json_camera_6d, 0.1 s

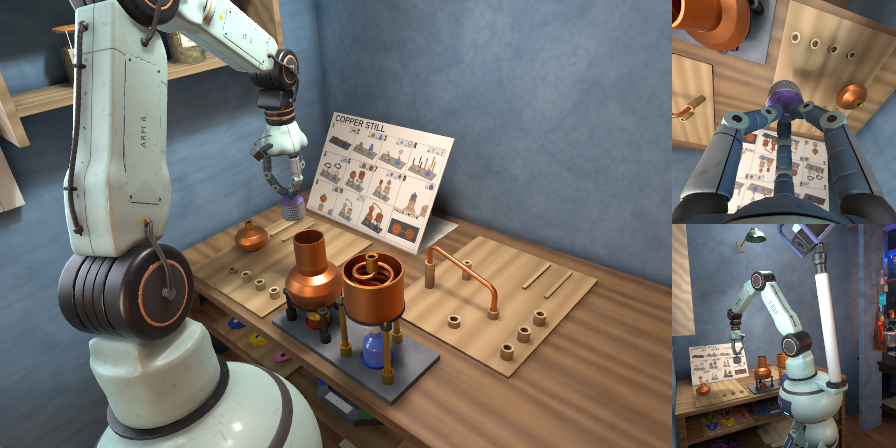R -98 -75 1046, 8 87 49, -51 -39 77, 8, tips 0 -10 146, 11 7 147, -11 7 146. Base. Camera 1472, -8 -87 -49
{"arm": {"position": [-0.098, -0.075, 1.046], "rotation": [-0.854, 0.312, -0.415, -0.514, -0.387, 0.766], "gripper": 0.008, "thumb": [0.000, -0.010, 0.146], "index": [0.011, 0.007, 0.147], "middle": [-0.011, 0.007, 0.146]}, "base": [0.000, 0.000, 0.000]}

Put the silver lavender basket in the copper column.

{"arm": {"position": [-0.096, -0.083, 0.993], "rotation": [-0.855, 0.300, -0.422, -0.513, -0.375, 0.772], "gripper": 0.000, "thumb": [0.000, 0.000, 0.141], "index": [-0.004, -0.002, 0.138], "middle": [0.002, 0.000, 0.138]}, "base": [0.000, 0.000, 0.000]}
